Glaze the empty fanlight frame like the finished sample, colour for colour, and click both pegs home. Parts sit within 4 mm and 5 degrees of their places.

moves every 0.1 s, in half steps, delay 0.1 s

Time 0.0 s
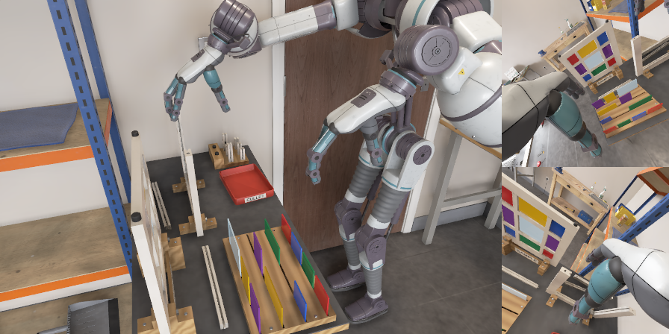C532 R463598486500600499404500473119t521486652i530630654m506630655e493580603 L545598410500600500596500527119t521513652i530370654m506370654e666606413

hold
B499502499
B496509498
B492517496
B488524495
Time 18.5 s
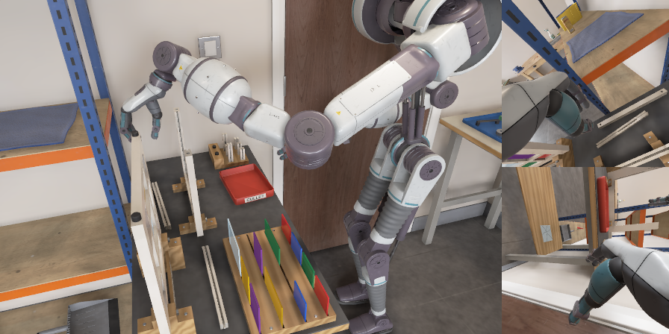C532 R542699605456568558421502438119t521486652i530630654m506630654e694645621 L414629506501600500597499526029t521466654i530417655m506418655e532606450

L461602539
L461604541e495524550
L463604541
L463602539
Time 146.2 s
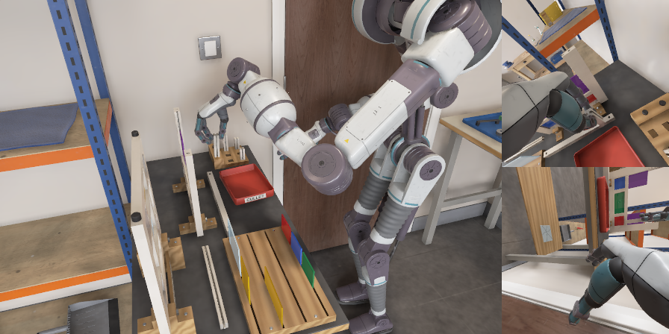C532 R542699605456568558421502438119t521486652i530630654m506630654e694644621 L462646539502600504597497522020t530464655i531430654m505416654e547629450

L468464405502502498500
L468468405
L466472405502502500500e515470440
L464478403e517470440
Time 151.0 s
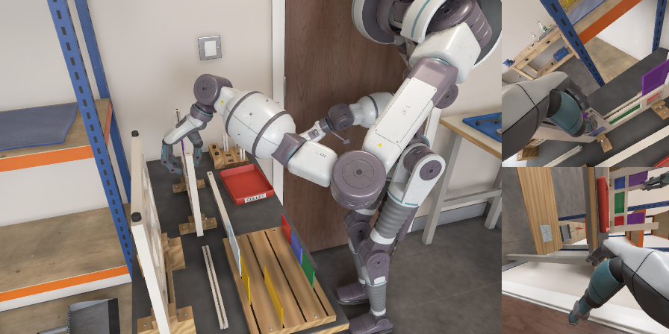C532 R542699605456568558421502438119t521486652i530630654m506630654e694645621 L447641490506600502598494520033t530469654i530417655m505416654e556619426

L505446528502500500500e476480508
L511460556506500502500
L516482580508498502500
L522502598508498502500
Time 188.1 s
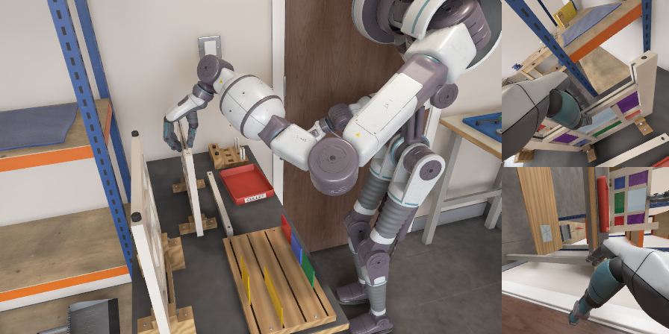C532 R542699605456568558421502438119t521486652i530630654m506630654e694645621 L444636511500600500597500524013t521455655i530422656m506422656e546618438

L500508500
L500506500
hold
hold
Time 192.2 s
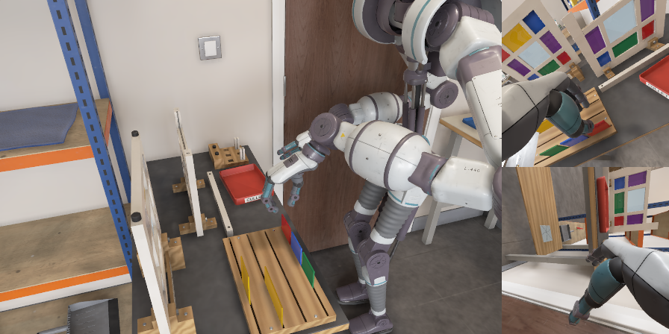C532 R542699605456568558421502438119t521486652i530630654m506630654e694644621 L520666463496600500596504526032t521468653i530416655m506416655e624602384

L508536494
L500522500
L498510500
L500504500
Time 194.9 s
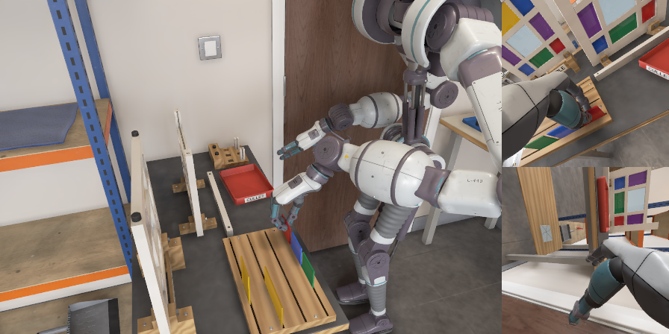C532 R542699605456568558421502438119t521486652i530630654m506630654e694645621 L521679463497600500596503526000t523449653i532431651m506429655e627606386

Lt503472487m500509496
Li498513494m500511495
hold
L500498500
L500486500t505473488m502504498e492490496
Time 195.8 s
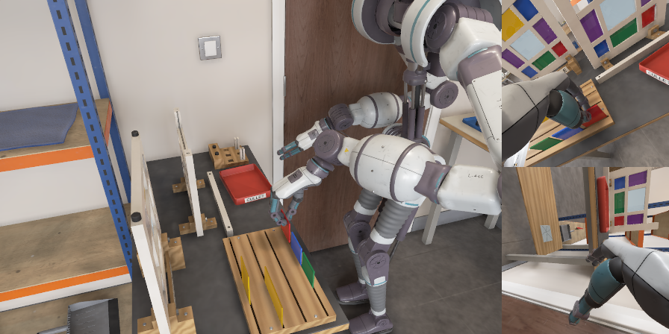C532 R542698605456568558421501438119t521486652i530630654m506630654e694645621 L520670463496600500596504526000t523447652i531429652m507429655e624602384

L447418527502502496500t503474488
L435414531502502496500
L433418533502502496500
L431420535504502498500
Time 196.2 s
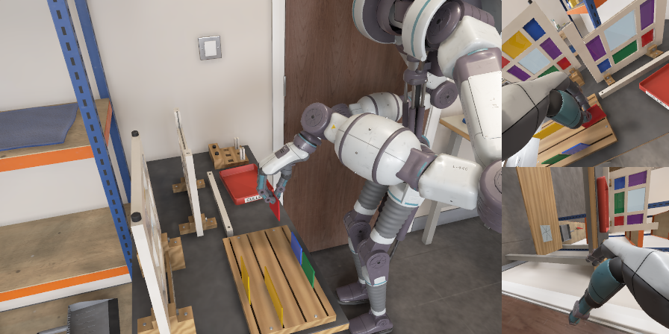C532 R542699605456568558421502438119t521486652i530630654m506630654e694645621 L509652469499600501597501525000t523448652i531429652m507430655e610607389

L429422535504504498500
L425426534
L421428536502502498500e399510542
L417434536504502496500e399502544
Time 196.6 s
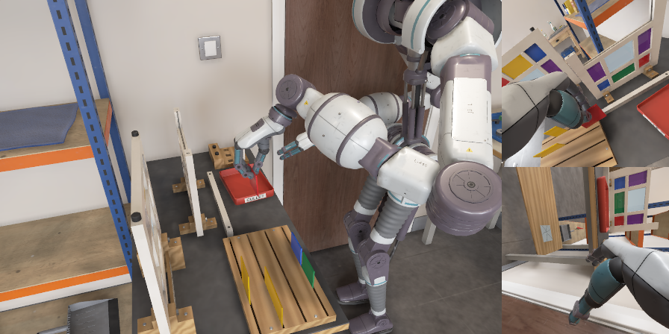C532 R542699605456568558421502438119t521486652i530630654m506630654e694645621 L493636476500600503597499523000t523448652i531429652m507431655e590611397

L413436534504504498500
L411440534
L409446530502502500500
L405452528
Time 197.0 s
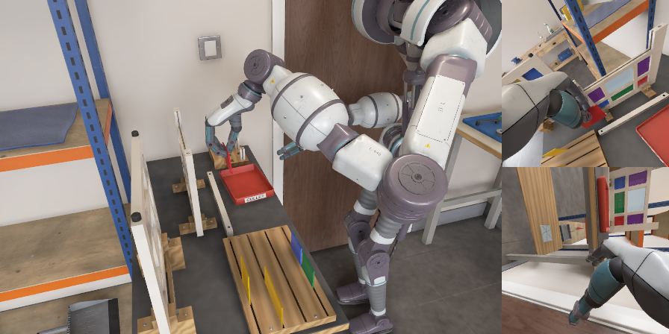C532 R542699605456568558421502439119t521486652i530630654m506630654e694645621 L475622483502600506598496521000t523448652i531429652m507431655e569610408

L403456526500500500500
L412466522500500500500
L426478514e447480537
L450504503e476490518
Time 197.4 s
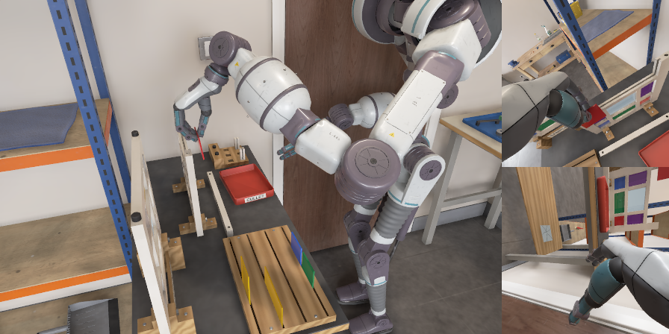C532 R542699605456568558421502438119t521486652i530630654m506630654e694645621 L455614488504600507598494520000t523448652i531429652m507431655e553606418

L474524493500500502500
L490524492
L496512494
hold
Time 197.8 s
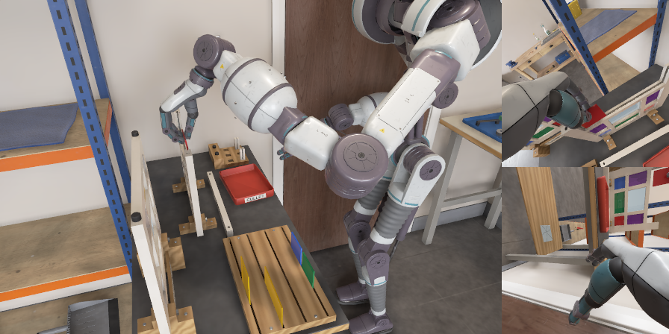C532 R542699605456568558421502438119t521486652i530630654m506630654e694645621 L449617488504600507598495520000t523448652i531429652m507431655e553607419

hold
hold
hold
hold
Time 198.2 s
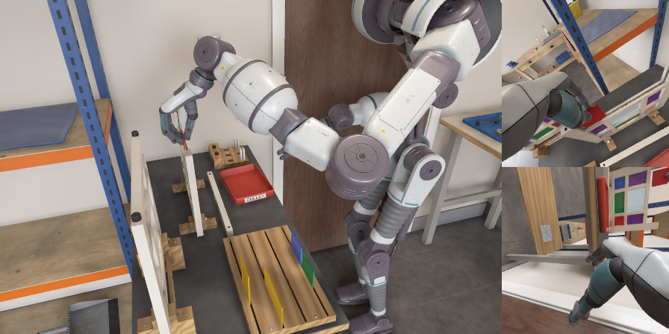C532 R542699605456568558421502438119t521486652i530630654m506630654e694645621 L449617488504600507598495520000t523448652i531429652m507431655e553607419

L506504496500504510500
L512508494498506520500
L512510492498504516500
L506506496
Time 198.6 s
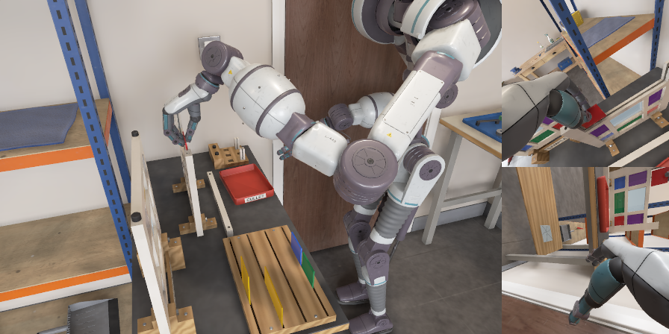C532 R542699605456568558421502438119t521486652i530630654m506630654e694644621 L451619487494600505598505518000t523448652i531429652m507431655e558609415

L500508500
L496510500
L498508500
L500506498
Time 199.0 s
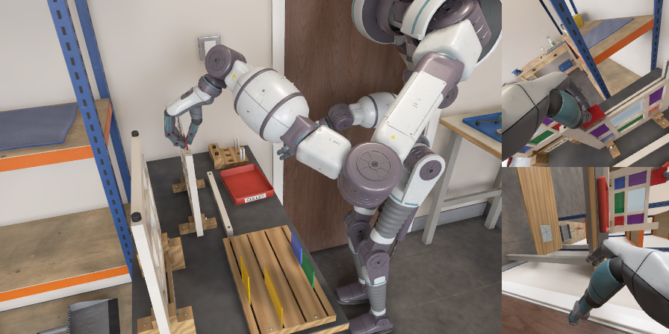C532 R542699605456568558421502438119t521486652i530630654m506630654e694645621 L450620487494600505598505518000t523448652i531429652m507431655e559610415

L502508496498500500500
L502508494
L500508492
L500508490498500498500
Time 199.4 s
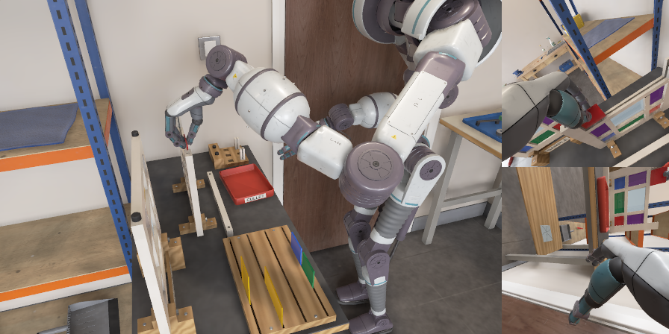C532 R542699605456568558421502438119t521486652i530630654m506630654e694644621 L451620486494600504598506517000t523448652i531429652m507431655e560609415

L502510490496498498500
L502510490
L502510490498500498500
L502510488498500498500
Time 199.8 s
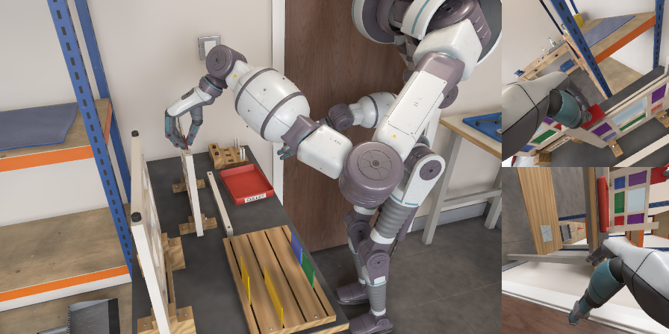C532 R542699605456568558421502438119t521486652i530630654m506630654e694644621 L451620485494600503598505517000t524447652i531429652m507431655e559609414

hold
hold
hold
hold
hold
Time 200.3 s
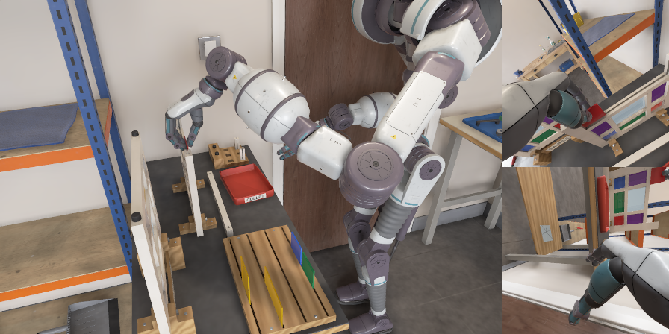C532 R542699605456568558421502438119t521486652i530630654m506630654e694645621 L451621485495600502598505517000t525448652i531429652m507431655e560609414

L500500492
L498500494502500498500
L498500498502502498500
L498498500502502498500
L500498502504502498500
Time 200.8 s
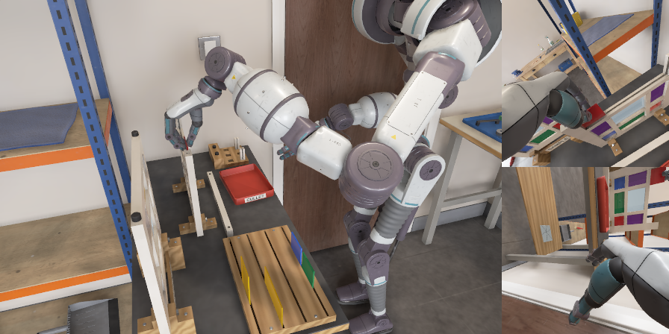C532 R542699605456568558421502438119t521486652i530630654m506630654e694645621 L451621485496600504599504516000t524448652i531429652m507431655e559609415

L500498504504502498500
L500500504
hold
hold
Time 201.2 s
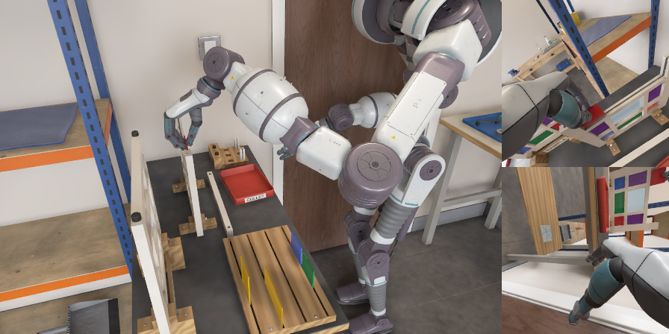C532 R542699605456568558421502438119t521486652i530630654m506630654e694645621 L451621486496600505599503515000t524448652i531429652m507431655e559610415

hold
hold
L500500498502500498500
L500500494
L500500492500502498500
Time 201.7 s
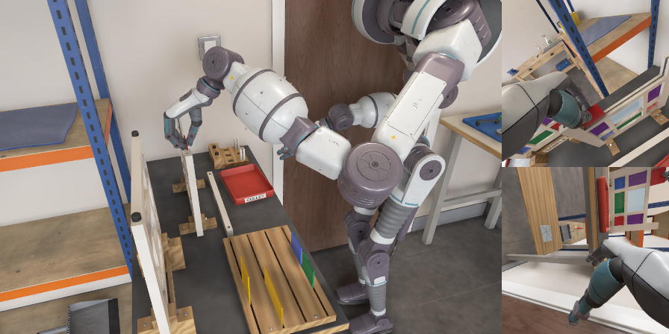C532 R542699605456568558421502438119t521486652i530630654m506630654e694645621 L451621486497600506599502515000t524448652i531429652m507431655e559609415

L500502492498502498500
L502502494496500498500
L502502494
L502500496498500500500
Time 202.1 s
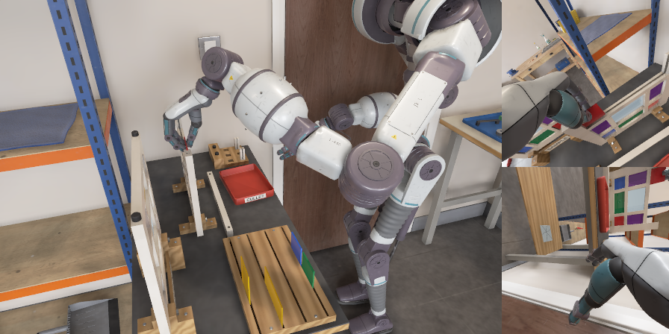C532 R542699605456568558421502438119t521486652i530630654m506630654e694645621 L451621484498600504599501515000t524448652i531429652m507431655e559609414

L502500496498500500500
hold
L500500500
hold
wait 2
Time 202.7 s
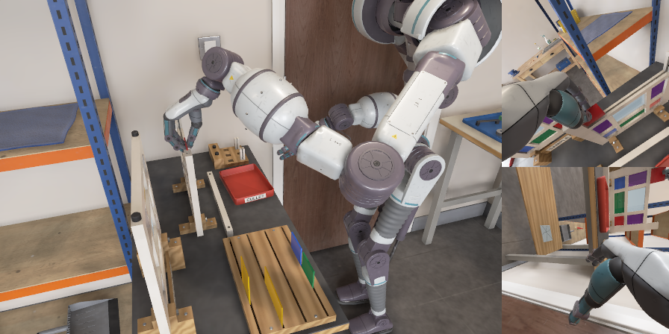C532 R542699605456568558421502438119t521486652i530630654m506630654e694645621 L451621484498600503599501515000t524448652i531429652m507431655e560609414

Lt499512501i500493500m501492500
Lt501511500i499493500
Lt502510499i498493499m501492499
Lt500514500i499493499m500492499
Lt497512501i500491501m499492500
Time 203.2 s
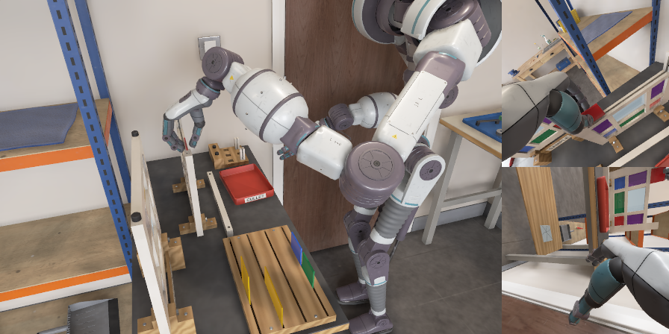C532 R542699605456568558421502438119t521486652i530630654m506630654e694645621 L451621484498600503599501515017t525459652i529421651m508422654e560609414

Lt497509501i501495502
Lt497503501i501500502m498497501
Li500502501
Lt499500500i500501502m499500500
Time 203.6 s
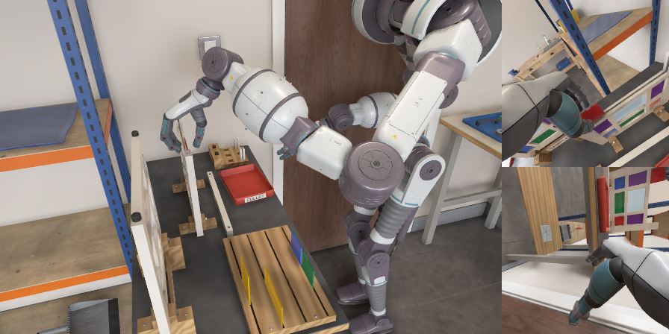C532 R542699605456568558421502438119t521486652i530630654m506630654e694645621 L451621484498600503599501515031t522468653i530417653m506416655e559609414

Li500499502
hold
hold
L500484500
L502468498
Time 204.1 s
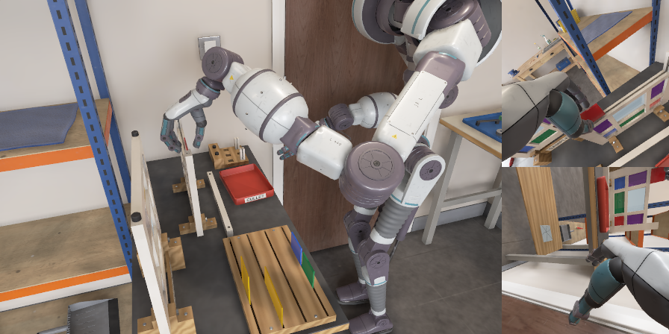C532 R542699605456568558421502438119t521486652i530630654m506630654e694644621 L451621484498600503599501515031t521468653i530416655m506416655e559608414

L510454492
L524458484502498500500
L549478471504498502500e539490459
L571504457504496504500e571500441
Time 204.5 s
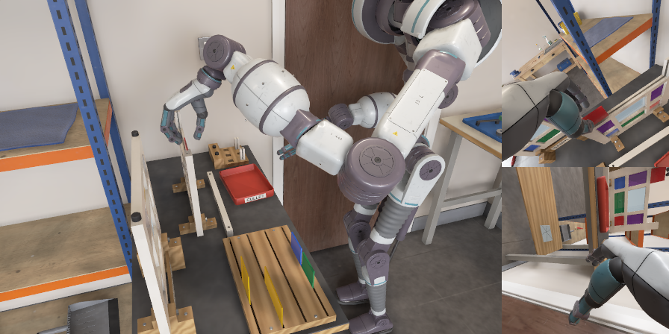C532 R542699605456568558421502438119t521486652i530630654m506630654e694644621 L455612482497600505599502515031t521468653i530416655m506416655e562605410

L585526448506496504500e595506436
L589534448506496504500
L587546448506496502500
L583554450506496502500
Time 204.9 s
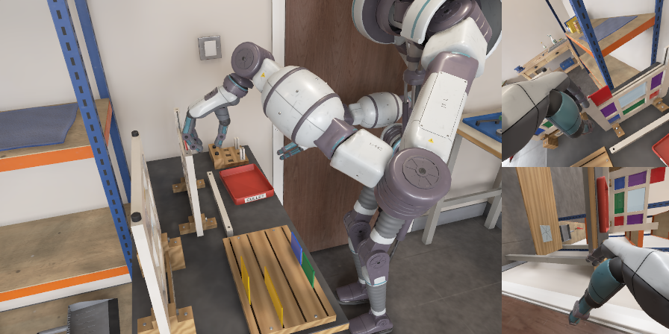C532 R542699605456568558421501438119t521486652i530630654m506630654e694644621 L473618471493599508598505518031t521468653i530416655m506416655e585606396

L581558452506496502500
L581560452504496502500
L581560452504496502500
L581560452506496502500e615428450
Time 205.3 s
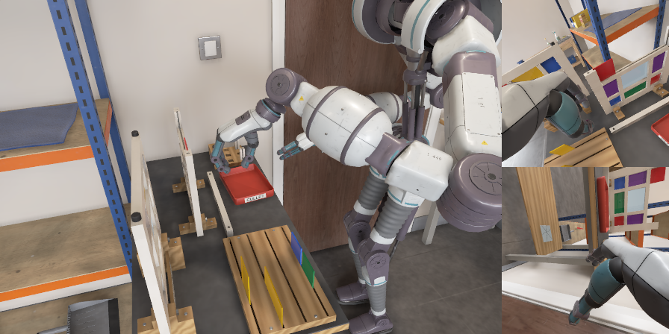C532 R542699605456568558421502438119t521486652i530630654m506630654e694644621 L490631461491599511597507522031t521468653i530416655m506416655e611600385

L581560450506496502500
L579560450504496502500
L579562454504496502500
L577566456506496504500
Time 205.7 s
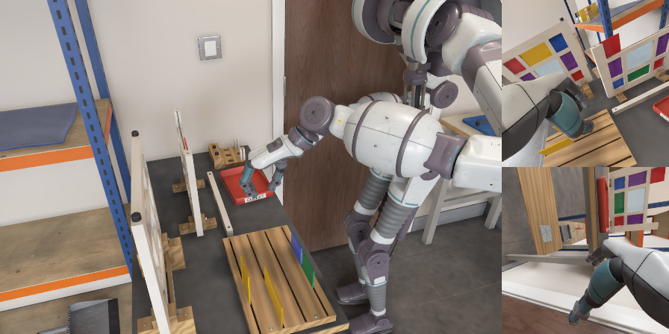C532 R542699605456568558421501438119t521486652i530630654m506630654e694644621 L507644451488598514597508525031t521468653i530416655m506416655e632579377

L573572457
L567576461504498502500
L557578469504496502500
L543574475
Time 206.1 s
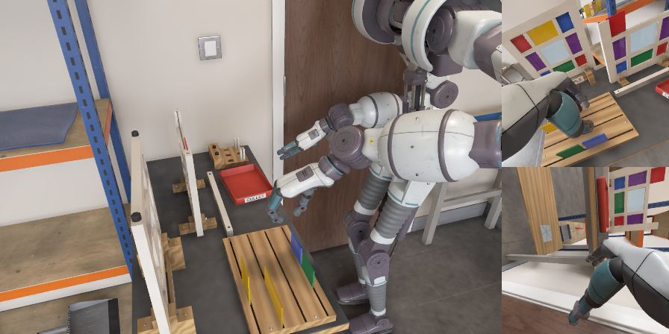C532 R542699605456568558421502438119t521486652i530630654m506630654e694644621 L523659442485597517596510527031t521468653i530416655m506416655e638560375

L524560486
L508544494
L502526500
L500510500500500500500
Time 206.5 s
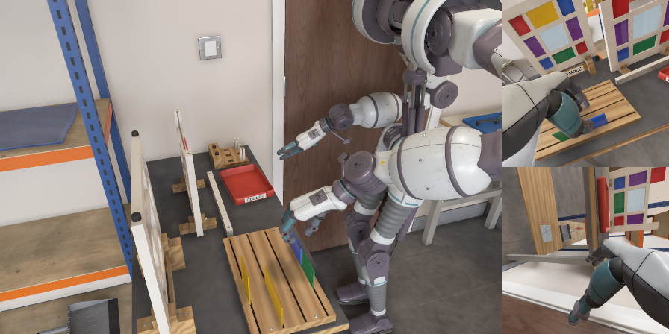C532 R542699605456568558421502438119t521486652i530630654m506630654e694644621 L527671440485597517595510528031t521468653i530416655m506416655e639564375

hold
L500502500
hold
hold
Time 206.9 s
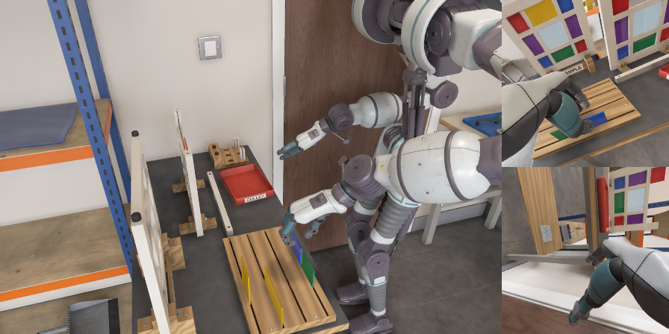C532 R542699605456568558421502438119t521486652i530630654m506630654e694645621 L527672440485597517596510528031t521468653i530416655m506416655e639565375

hold
L498506500
L498516500
L498524500
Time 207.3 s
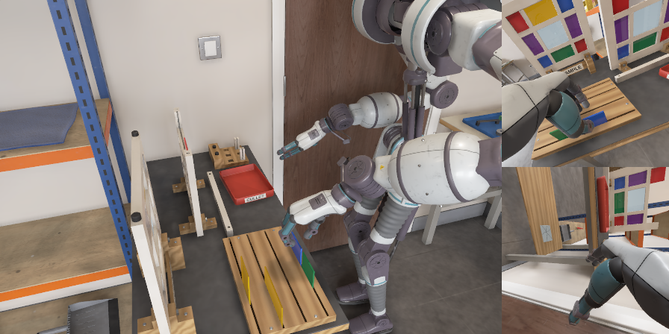C532 R542699605456568558421502438119t521486652i530630654m506630654e694644621 L527674440485597517595510528031t521468653i530416655m506416655e639567375

L500526500
L500524500
L500520500
L500512500
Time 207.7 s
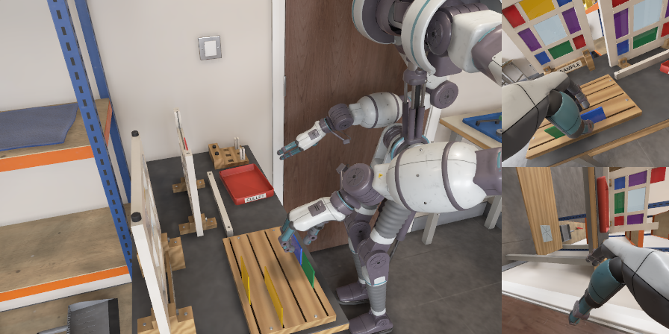C532 R542699605456568558421502438119t521486652i530630654m506630654e694644621 L527679440485597517596510528031t521468653i530416655m506416655e639572376

hold
hold
L500500500502500498500t500491500i500508500m500508500
Lt500484499i500516495m500508501
L500500500500500500500t501483498i500516495m500508501
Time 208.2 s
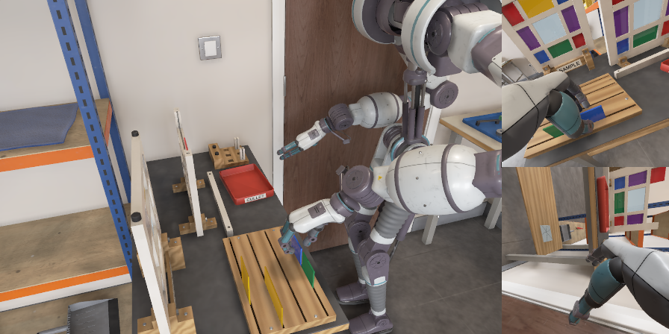C532 R542699605456568558421502438119t521486652i530630654m506630654e694645621 L527679440485597518596509528024t521464653i530420655m506420655e639572376

Lt502482497i500515495m500509500
Li500512496m500508499
Lt503482495i500514494
Lt503479493i499515493
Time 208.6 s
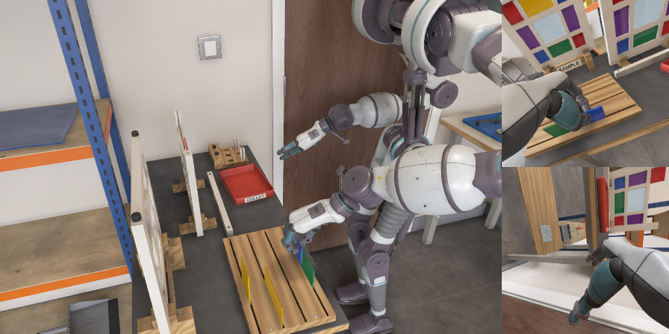C532 R542699605456568558421502438119t521486652i530630654m506630654e694645621 L527679440485597518596510528000t522452653i531432651m506430655e639572376

Lt503476491m500502499
Lm500504498
Lm501505498
Lm501506497
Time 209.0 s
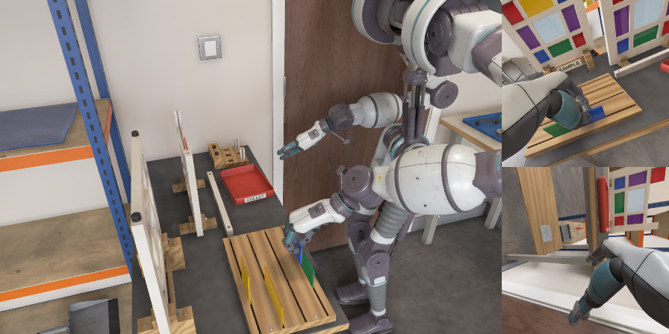C532 R542699605456568558421502438119t521486652i530630654m506630654e694644621 L527679440485597518596509528000t522450653i530432651m506430655e639572376

hold
L500498500
L500484500
L498468500
L494448504
L486434512
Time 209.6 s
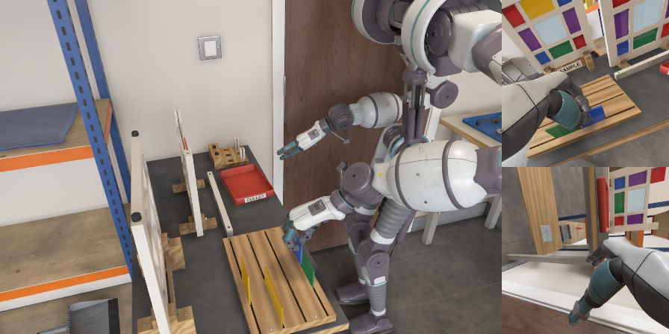C532 R542699605456568558421502438119t521486652i530630654m506630654e694645621 L527675440485597518596509528000t522450653i530432651m506430655e639566375

L469430531t504478491m500502499
L453434547500502498500m499504499
L443436559m499505498
L439436563500504498500m499508497e464594515
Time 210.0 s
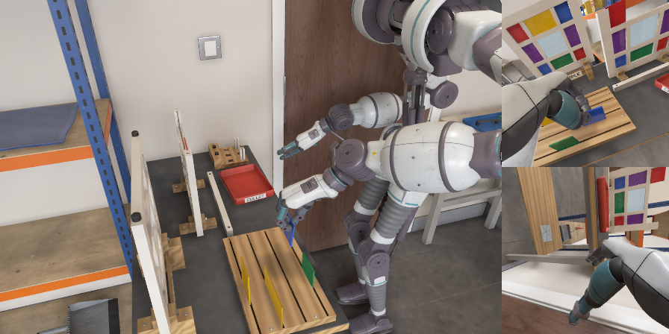C532 R542699605456568558421502438119t521486652i530630654m506630654e694644621 L519660448486597518596509527000t522450653i530432651m505429655e636574376

L437438565m501510496e450600521
L437442565500502498500m502511495e433602529
L435444567e421602536
L433448569500502500500e407596546
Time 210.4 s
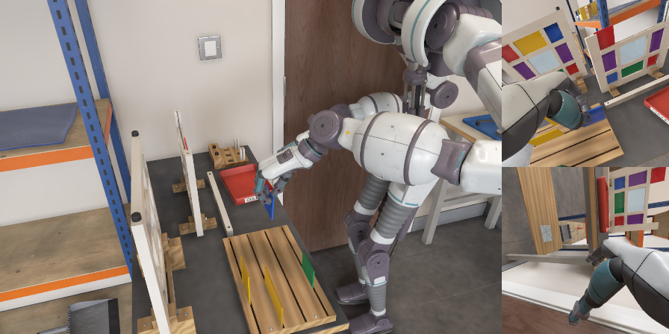C532 R542699605456568558421502438119t521486652i530630654m506630654e694645621 L506647461488598518596507526000t522450653i530432651m506431655e622596382

L433450571500502500500e399584550
L434454573500502498500e391572556
L432454573e389558560
L432454573500502500500
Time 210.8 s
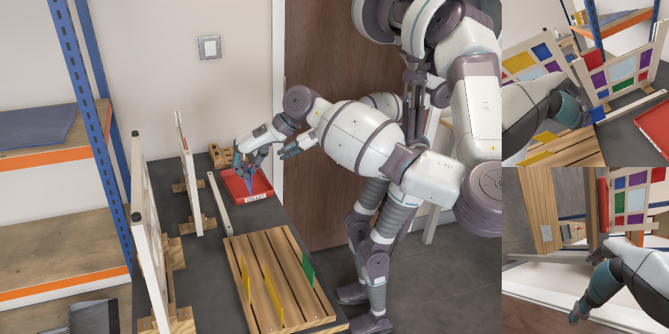C532 R542699605456568558421502439119t521486652i530630654m506630654e694645621 L491636476489598519597506524000t523450653i530432651m506431655e599612393

L430456573
L432460573
L430460575498502500500
L430462575
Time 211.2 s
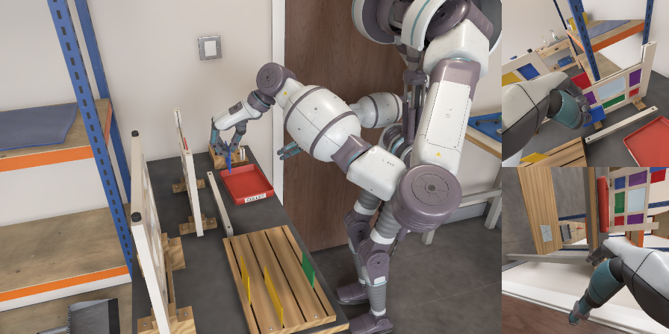C532 R542699605456568558421502439119t521486652i530630654m506630654e694645621 L476627492490598519597506523000t523450653i530432651m506431655e576618408

L430462575500502500500e403496572
L430466575e409490570
L428468575500500500500e412488574
L428470575500502500500e418486578
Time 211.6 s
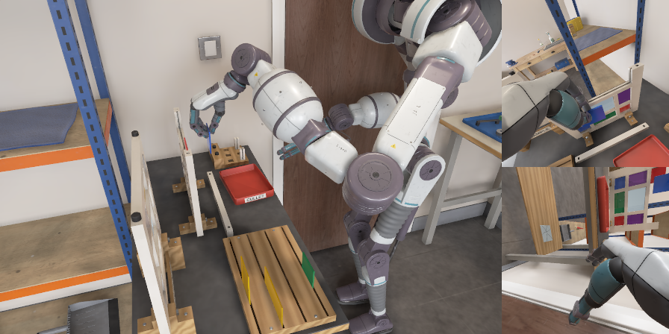C532 R542699605456568558421502439119t521486652i530630654m506630654e694645621 L461619508491598518597505522000t523450653i530432651m506431655e555616424

L428468577500502500500e424480576
L430474575
L437484567
L447496553
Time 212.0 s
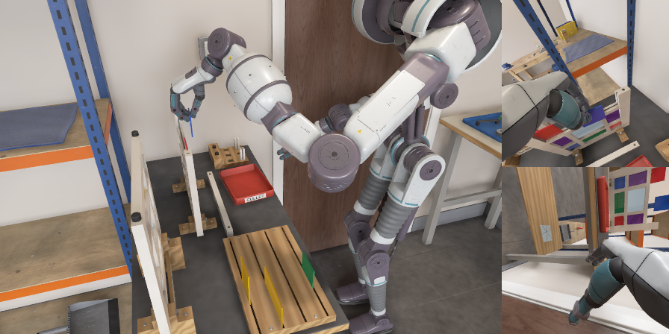C532 R542699605456568558421502439119t521486652i530630654m506630654e694645621 L445613524493598518598503521000t523450653i530432651m506431655e540612441

L463512531500500502500
L480524514
L492522504
L496512500
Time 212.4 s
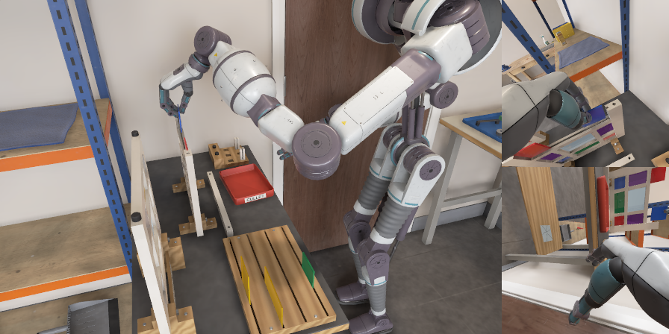C532 R542699605456568558421502438119t521486652i530630654m506630654e694644621 L438616530493598518598503521000t523450653i530432651m506431655e537612446

hold
hold
hold
hold
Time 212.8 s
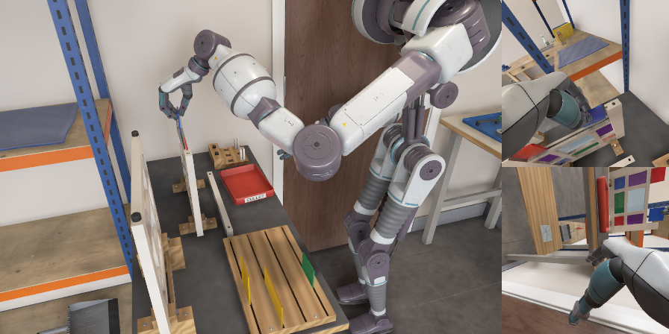C532 R542699605456568558421502438119t521486652i530630654m506630654e694645621 L438617531492598518598504521000t523450653i530432651m506431655e537613446

hold
L500506502500496496500
L498510504500492494500
L498510506500494494500
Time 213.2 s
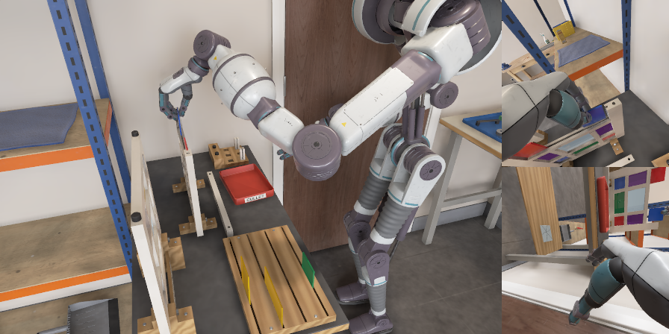C532 R542699605456568558421502438119t521486652i530630654m506630654e694644621 L438618531494598518597502524000t523450653i530432651m506431655e537613447

L500508504
L500508502
L500508500
L500508500
